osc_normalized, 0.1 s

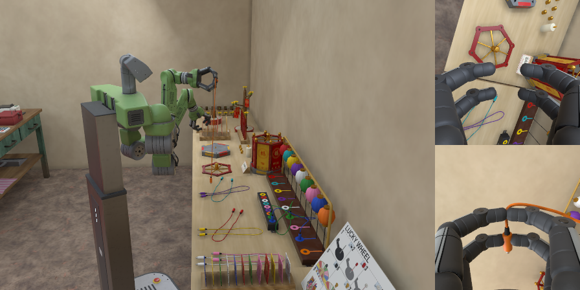R 478 -15 660, 71 -70 0, -27 -28 -92, 0, tips 19 -7 130, 18 6 131, -18 10 128, -18 -11 128. L 597 358 298, 49 16 -86, 87 -11 48, 28, tips 18 22 131, 18 -22 131, -18 -22 131, -18 22 131. Base. Camera -511 -1654 1019, 48 80 -34, 86 -52 0

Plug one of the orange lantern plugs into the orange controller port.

[0.000, 0.000, 0.000, 0.000, 0.000, 0.000, 1.00, 0.000, 0.000, 0.000, 0.000, 0.000, 0.000, 0.000, 0.000, 0.000, 0.000, 0.000, 0.000, 0.000, 0.000, 0.000, 0.000, 0.000, 0.000, 0.55, 0.000, 0.000, 0.000, 0.000, 0.000, 0.000, 0.000, 0.000, 0.000, 0.000, 0.000, 0.000, 0.000, 0.000, 0.000]
